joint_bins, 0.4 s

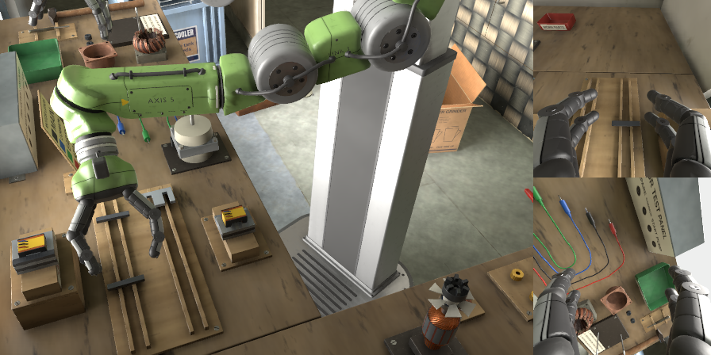R joints 42 -29 88 67 123 150 119, 391 -455 174, 19 -8 -98, 73 -65 20, 126, tips 18 -74 147, 18 74 147, -18 74 147, -18 -74 147. L joints -30 18 45 30 86 124 -39, 598 113 89, 26 73 -64, 94 -34 -1, 69, tips 18 43 146, 18 -43 146, -18 -43 147, -18 43 147. Torso joints 742. Base. Camera 756 615 695, -48 -56 -68, -76 65 0

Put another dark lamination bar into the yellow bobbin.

128 128 128 128 128 128 128 255 128 128 128 128 128 128 128 128 128 128 128 128 128 138 111 125 135 117 142 141 128 128 128 128 128 128 128 128 128 128 128 128 128 128 128 128
